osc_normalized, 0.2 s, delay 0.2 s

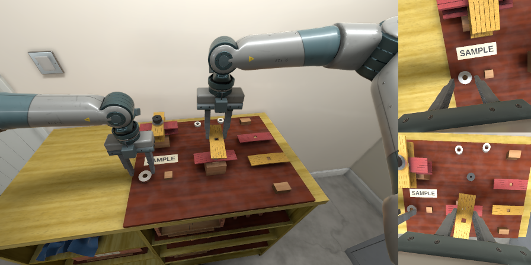R 539 -123 173, 0 0 -100, -11 -99 0, 48. L 498 145 67, 0 0 -100, 0 -100 0, 62. Base. Camera 139 -11 557, 73 -10 -67, -13 -99 0

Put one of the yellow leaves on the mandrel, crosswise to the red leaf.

[-0.002, 0.004, -0.017, -0.002, 0.001, 0.010, 0.26, 0.000, 0.000, 0.000, 0.000, 0.000, 0.000, 0.04, 0.000, 0.000, 0.000]
